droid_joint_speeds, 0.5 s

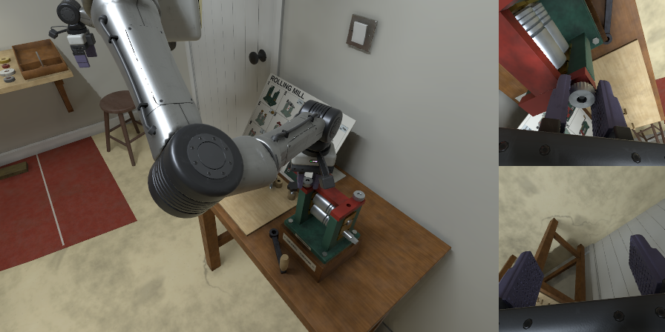R joints 2 30 4 111 32 -112 7, 392 -400 288, 0 0 -100, 0 -100 0, 94. L joints -28 58 -124 110 -55 -80 -146, -319 330 251, 0 0 -100, 98 -18 0, 26. Torso joints 598. Base. Camera -116 827 767, -9 -73 -67, -99 11 0

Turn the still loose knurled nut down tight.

[0.00, 0.00, 0.00, 0.00, 0.00, 0.00, 0.00, 0.00, -0.01, 0.01, 0.01, 0.00, -0.01, 0.00, -0.04, 0.56, 0.000, 0.000, 0.000, 0.000]
